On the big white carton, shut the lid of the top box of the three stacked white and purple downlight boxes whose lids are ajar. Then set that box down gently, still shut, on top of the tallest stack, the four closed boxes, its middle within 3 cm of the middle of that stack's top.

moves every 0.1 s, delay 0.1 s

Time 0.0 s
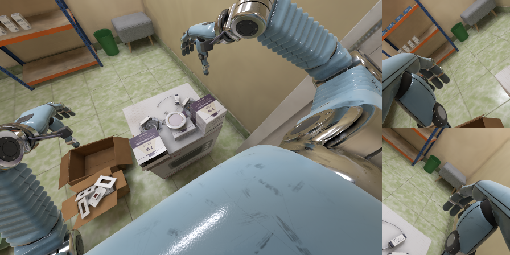C561 R506574357500600500447500585108t516523626i525655627m507655627r489656622l472656603e596557313 L403596301500600500553500415108t516477626i525345627m506345627r489344622l472344603e423605217

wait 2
R500501500e500499498 L500501500e503498497
Re501497496 Le505495493
Re501496495 Le507492491
Re501495494 L500501499e508490489
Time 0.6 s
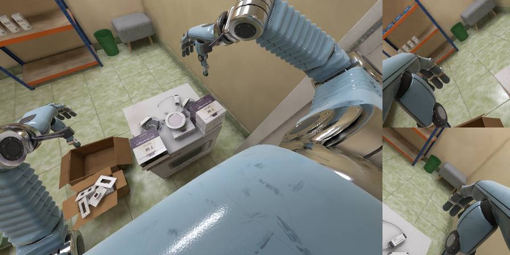C561 R506576358500600500447500585108t516523626i525655627m507655627r489656622l472656603e596558313 L402598301500600500553500415108t516477626i525345627m506345627r489344622l472344603e424606216

Re501494493 Le509488487
Re501493492 Le510486487
Re501493491 Le511485487
Re501492491 Le511484487
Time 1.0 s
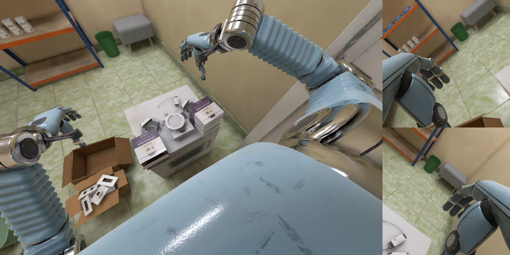C561 R504582360500600500447500585108t516523626i525655627m507655627r489656622l472656603e595561312 L401604303500600500553500415108t516477626i525345627m506345627r489344622l472344603e426606214

Re501492491 Le511483488
Re501492491 Le510483489
R500500499e500492491 Le509484490
Re500493492 L500499500e508486492
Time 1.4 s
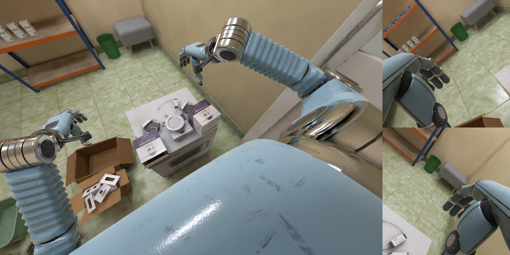C561 R502592363500600500447500585108t516523626i525655627m507655627r489656622l472656603e593567311 L399614307500600500553500415108t516477626i525345627m506345627r489344622l472344603e429609212

Re500494494 Le506488494
R500499500e500495495 Le505490495
Re500496496 L500499499
hold
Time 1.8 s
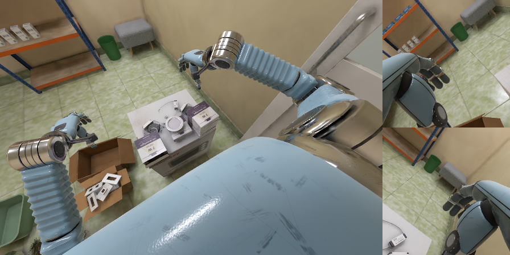C561 R501599365500600500447500585108t516523626i525655627m507655627r489656622l472656603e592571310 L398621309500600500553500415108t516477626i525345627m506345627r489344622l472344603e430610211

hold
hold
hold
R498500498499500500500 L502499499500497496500
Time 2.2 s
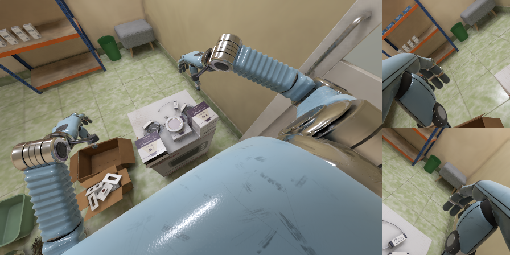C561 R501600365500600500447500585108t516523626i525655627m507655627r489656622l472656603e592572310 L398622309500600500553500415108t516477626i525345627m506345627r489344622l472344603e431610210

R494503495498500501500 L504501497499494491500
R490507493497500501500 L507502496499491487500
R487509490496501501500 L511503494499490485500
R482512487496501501500 L515503492499490485500
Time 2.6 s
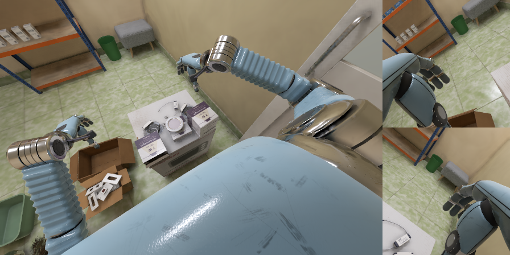C561 R499601364499600498447502585108t516523626i525655627m507655627r489656622l472656603e590574311 L399622308509600500558494419108t516477626i525345627m506345627r489344622l472344603e433611213

R479514484496500501500 L519504491499490485500
R477515483496500501500 L522506489498489485500e508502499
R477516483496500501500 L523507488498489485500e504501494
R477517483496500501500 L523507488499490485500e503501492
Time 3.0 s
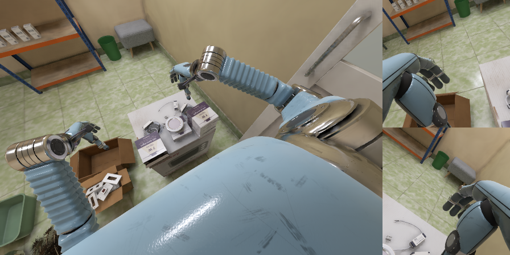C561 R489608357498600491448507585108t516523626i525655627m507655627r489656622l472656603e582580312 L409624304535594502568476431108t516477626i525345627m506345627r489344622l472344603e438612215

R477517483496500501500 L524507489499490485500e505502492
R477516484496501501500 L523507489499490485500e504502491
R477517484496501501500 L523508488499490484500e506502490
R477517483496500501500 L524508488498490484500e505501488
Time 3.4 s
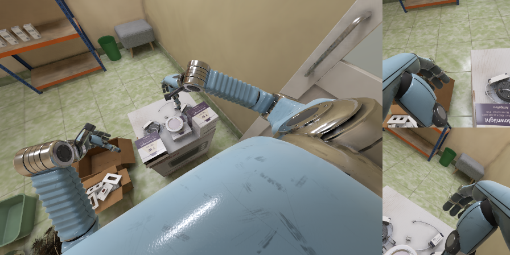C561 R479616349496599484448512585108t516523626i525655627m507655627r489656622l472656603e573588312 L420627299555583508571459443108t516477626i525345627m506345627r489344622l472344603e441613211

R478517483496500501500 L525508488498490485500e502500485
R478518483496500501500 L524509488499490485500e504501484
R478518483496500501500 L523510487499490485500e508501483
R478517484496500502500 L524509488499490485500e510501483
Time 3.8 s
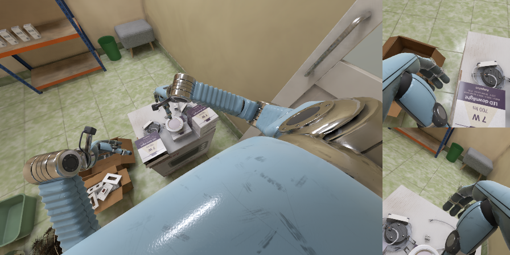C561 R469624341495597478448517584108t516523626i525655627m507655627r489656622l472656603e564594310 L432630294571568517567441455108t516477626i525345627m506345627r489344622l472344603e443614205

R478518484496501502500 L524509488499490485500e510500482
R478519484496501501500 L524510488499490484500e511500481
R478518484496500501500 L524511487499490484500e517500482
R478518483496500501500 L524511488499490485500e516499480
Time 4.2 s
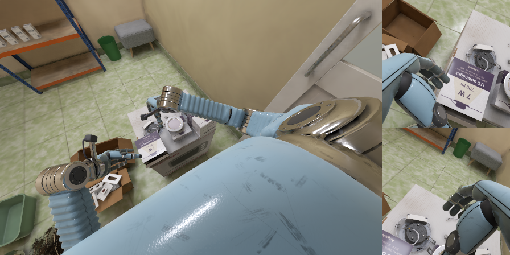C561 R459632334493596472449521583108t516523626i525655627m507655627r489656622l472656603e555599307 L443634289581551528558426466108t516477626i525345627m506345627r489344622l472344603e448614196

R478518484497500501500 L524511488499490485500e514497479
R479518485497500501500 L522510489499490485500e510496478
R481517486496501502500 L520509490499490485500e512496481
R484515488496501502500 L517509491499490485500e513496483
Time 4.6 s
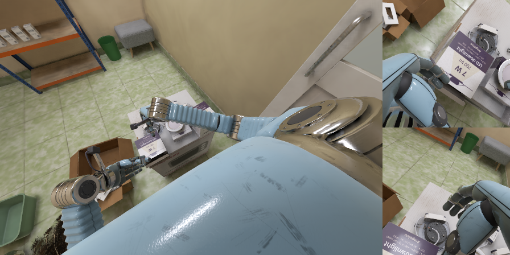C561 R449640327492594466448525582108t516523626i525655627m507655627r489656622l472656603e547603303 L454638285586531541543413476108t516477626i525345627m506345627r489344622l472344603e455613187

R486513489496500501500 L515508492499490485500e508495483
R488511491496500501500 L512507493499490485500e510495486
R491509493496501501500 L510506494499490485500e514496490
R494506495497501501500 L508505495498491487500e508496490
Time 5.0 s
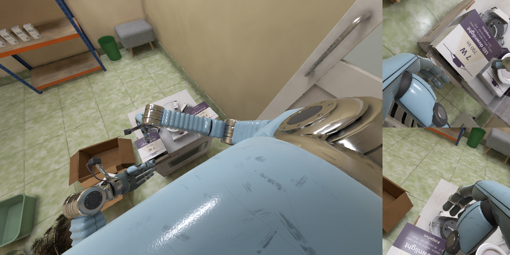C561 R442646322491591460449530580108t516523626i525655627m507655627r489656622l472656603e541605300 L461641282583512554525405483108t516477626i525345627m506345627r489344622l472344603e460611180

R496504498498500501500 L505503496499492490500e499496490
R498502499499500501500 L502502498499496494500e497498493
L501501499
L500500500500500500500
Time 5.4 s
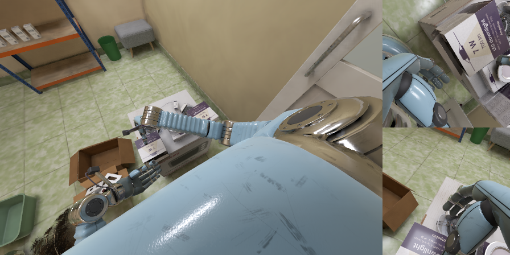C561 R440648320489590457449532580108t516523626i525655627m507655627r489656622l472656603e540606299 L463642281578501563512402486108t516477626i525345627m506345627r489344622l472344603e461609176

hold
R500501500
R501507499 L500506501499500499500
R501514498 L500513501498500499500
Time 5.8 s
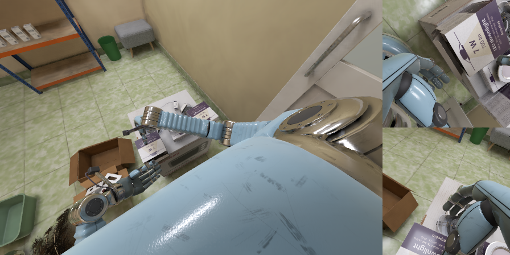C561 R440649320489590457449532580108t516523626i525655627m507655627r489656622l472656603e540606299 L463642281577500563511401487108t516477626i525345627m506345627r489344622l472344603e461609176

R501524498 L499520502498500498500
R501530497 L499525502497500498500
R503530495 L497526504497500498500
R505524493500500500500 L495522507497499498500
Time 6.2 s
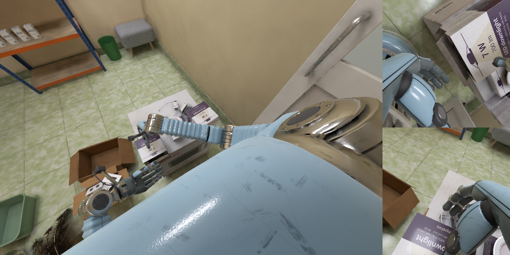C561 R440660319489590457449532580108t516523626i525655627m507655627r489656622l472656603e540607296 L462652282578500563508401490108t516477626i525345627m506345627r489344622l472344603e461610178

R505514492 L492512512496499498500
R505505492 L491504515496500498500
R503500494 L491500514497500498500
R501500498 L492498512497499498500
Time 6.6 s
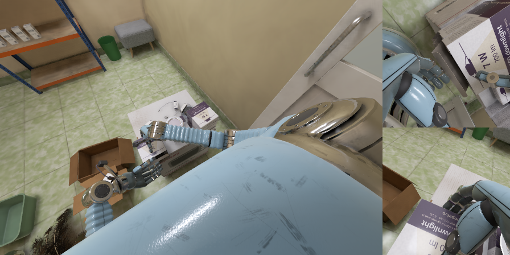C561 R442665316489590457449532580108t516523626i525655627m507656627r489656622l472656603e542609292 L459657287577500563503400495108t516477626i525345627m506345627r489344622l472344603e457613186

L495498510
L496499508
L497499505
L497499504
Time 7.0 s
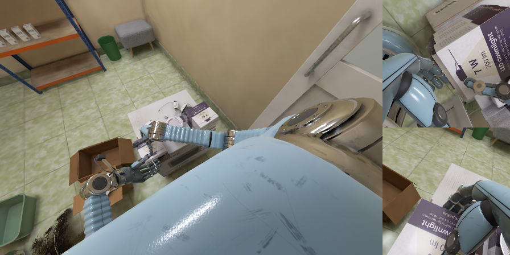C561 R443665316489590457449532580108t516523626i525655627m507656627r489656622l472656603e543609292 L457656291577500564502400498108t516477626i524345627m506345627r489344622l472344603e453614191

L497500504
L497500504
L497500504
Rm500498500 L498500504i501499500
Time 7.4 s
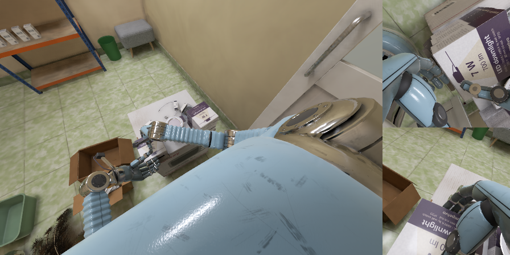C561 R442665316489590457449532580108t516523626i525656627m507656627r489656622l472656603e543609292 L455656293577500564502400498108t516477626i524345628m506345627r489344622l472344603e452614193

hold
Rm500497501 Li502499500
Li503499499
hold
R501499499i500498501m500497501r500499501 L499498501i503498499
R501492499499499500500m500496501 L500491502
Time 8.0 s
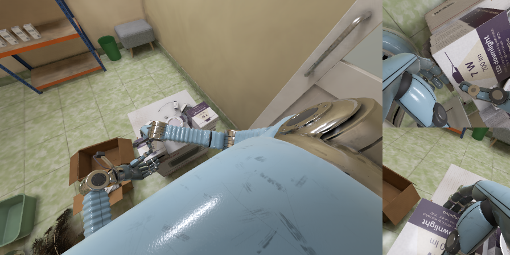C561 R442665316489590457449532580108t516523626i525656627m507657627r489657622l472656603e543609292 L455656293577500564502400498108t516477626i524346627m506345627r489344622l472344603e452614194

R502483499r500498501 L501482503
R507471502r500498500e507494512 L506470506501499501500i503500500
R513462506500499500500 L512461509
R522462512m500496502 L522460515502499501500i503501501e493500507
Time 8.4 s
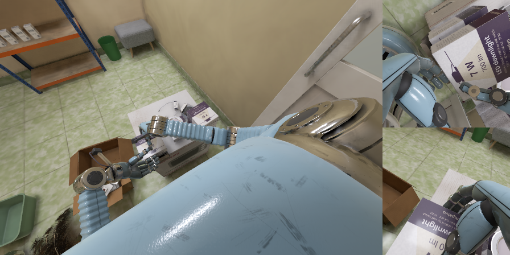C561 R444658317489590457448532579108t516523626i525656627m507656627r489656623l472656603e545608294 L457649294577501564502400499108t516477626i524344627m506345627r489344622l472344603e452614194

R530467517499498499500m500495502 L530465521i503501501e492501512
R536475520 L536473525502499500500e494502518
R540483523 L540481527e494501521
R543491524499499499500i499497501 L542488528502499500500i504501501e490500524
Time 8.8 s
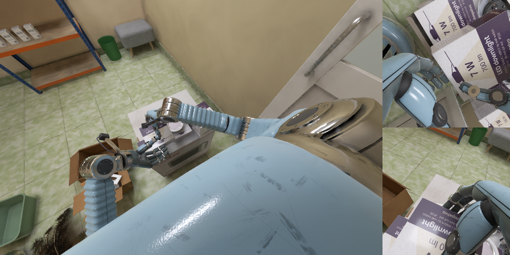C561 R456643324490590457446531579108t516523626i525656627m507656627r489656622l472656603e556603301 L469634302576501566502400499108t516477626i524344627m506345627r489344622l472344603e449615200

R544496525499498499500 L543494529e492500527
R544500525 L543497529502499501500e496499530
R544501525m499494501 L543498529502498501500e508500531
R545501525499499500500 L543499529e521500530
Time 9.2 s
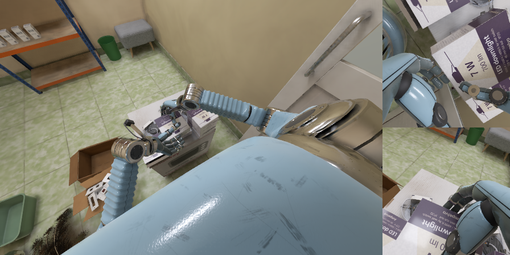C561 R477640337491590457445531577108t516523626i524655627m507656627r489656622l472656603e573595304 L491631315575501567502400499108t516477626i525345628m506345627r489344622l472344603e447615212

R545501525i500498501r500498501 L543499529502499501500i504501500e527499530
R545501525499499499500m500494501 L543498529e525497530
R544502525 L541498528502498501500e513493534
R541501523499499499500 L538499527e502490535
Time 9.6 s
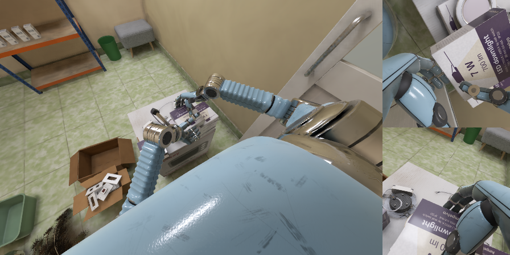C561 R496640349491590457443531576108t516523626i524655627m506656627r488656622l472656603e587584304 L510631327574500568501400499108t516477626i525345627m506345627r489344622l472344603e457614226

R537502520r501499501 L534500524e499488535
R532504517 L529501521502499502500e498488533
R527506514499499499500m500494502 L524503518502498502500e497488529
R521510510i501498501r500498501 L517507514e497490522
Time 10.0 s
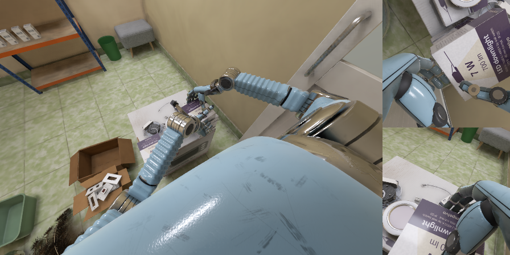C561 R510641358492590457442531575108t516523626i525655627m506656627r489656622l472656603e594576304 L525632337572500569502400498108t516477626i525345627m506345627r489344622l472344603e458609241

R515513506i501498500 L511510510501499501500e499493513
R509512502499500499500 L505510506e501497505
R504510499499499499500 L501507503i504500500
Ri500498501 L498504502
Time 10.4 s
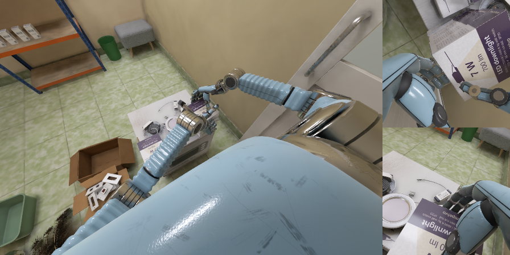C561 R515645361492590456441531575108t516523626i525655627m506656627r489656623l472656603e595575303 L531636340571500570502400499108t516477626i525345627m506345627r489344622l472344603e458606247

hold
R502502498 L498501502502499501500
Rm500493502r499498500
hold
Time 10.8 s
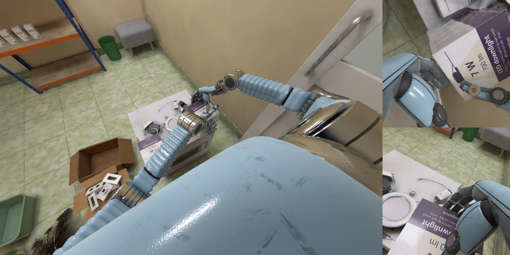C561 R515645361493590456441531574108t516523626i525655627m506656627r489656623l472656603e595576303 L531636340571500570501400499108t516477626i525346628m506345627r489344622l472344603e458606247

Ri499498501 L497500501i504498499
R501502499 L498500500
R500502500 L500500498
R499502502 L502500495
R497500503r500500501 L503501493i502498500
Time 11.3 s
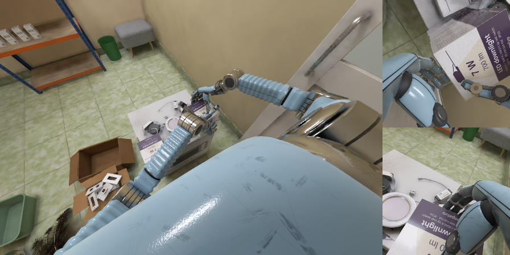C561 R515646362493589456441532574108t516523626i524654628m506654628r488655623l472656603e594576304 L531636339571500570502400498108t516477626i527345627m506345627r489344622l472344603e459607246

R494496505i500501500m500497501r500501500 L504501489e506505489
R492491507m501500500 L505501485i499499500e506507485
R490481507i500502499m500505499 L502503481i497501500e502508482
R488472505m500505498 L497504478e497508480
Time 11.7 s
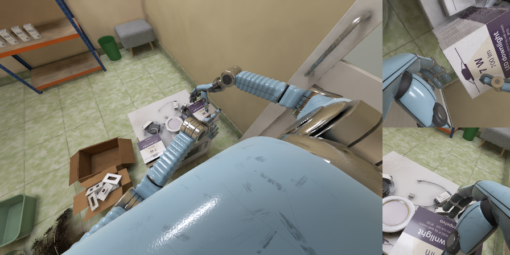C561 R512643364493589455441533574108t516523626i524654628m507650629r488655623l472656603e592576306 L533637334571500571502400497108t516477626i528343627m506345627r489344622l472344603e461609242

R487468502m500504499 L494503479e495507480
R486470499m500502499 L493503482
R489478498 L495503487
R493486498 L497502492e502504489
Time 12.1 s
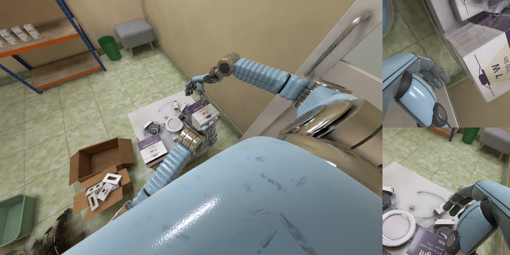C561 R507632365493589456441532574108t516523626i524655627m507655627r488655623l472656603e591572310 L530638326571500571503400497108t516477626i525344627m506345627r489344622l472344603e459612233

R496493499500500500500 L499501496e504502493
L500500499e502501498
hold
hold
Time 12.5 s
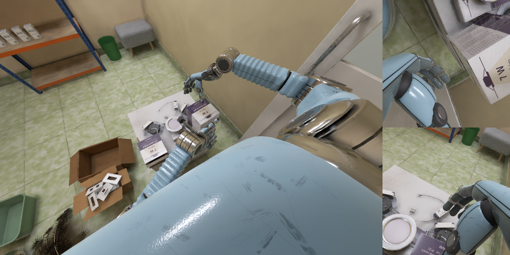C561 R505628365493589456441532574108t516523626i524655627m507655627r488655623l472656603e591571311 L530639324571500571503400497108t516477626i525344627m506345627r489344622l472344603e459613230

hold
hold
R500500499
hold
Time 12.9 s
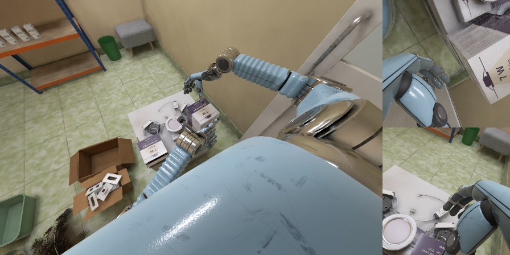C561 R505628365493589456441532574108t516523626i524655627m507655627r488655623l472656603e591571311 L530639324571500571503400497108t516477626i525344627m506345627r489344622l472344603e459613230

hold
hold
hold
hold
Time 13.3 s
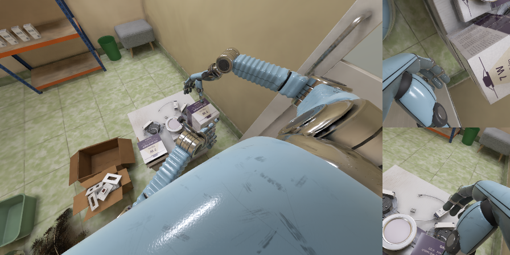C561 R505628365493589456441532574108t516523626i524655627m507655627r488655623l472656603e591571311 L530639324571500571503400497108t516477626i525344627m506345627r489344622l472344603e459613230

done
